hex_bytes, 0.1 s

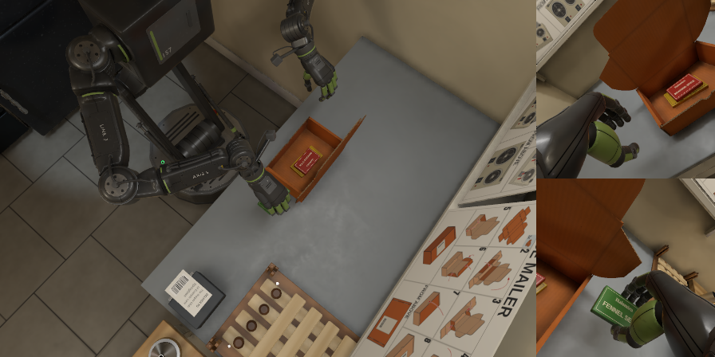R 46 1044 294, 1 100 0, 78 -1 -63, 45, tips 15 17 124, 21 77 125, 4 77 125, -13 77 121, -28 74 110. L 182 1022 636, 9 99 -7, -74 11 66, 36, tips 15 -21 124, 21 -73 126, 4 -73 125, -12 -73 122, -28 -75 110. Base. Camera 1982, 3 95 32, 100 -3 0

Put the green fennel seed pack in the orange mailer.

9797DA809800800800AF28008008008008008008008008008008008008008008008008008008008008009DF800800800800800800800800800800800800800800800800800800
